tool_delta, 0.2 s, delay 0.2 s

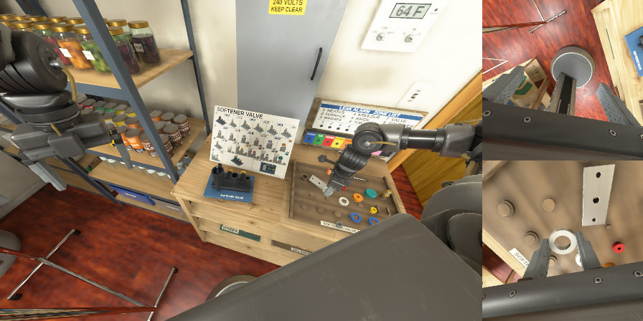R 379 604 374, 0 100 1, 56 0 83, 38. L -316 279 216, -7 99 -13, 82 13 56, 110. Head -20 48. Camera 1524, 0 74 67, 100 0 0

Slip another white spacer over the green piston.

R586461458501500489495 L501499501500500500500
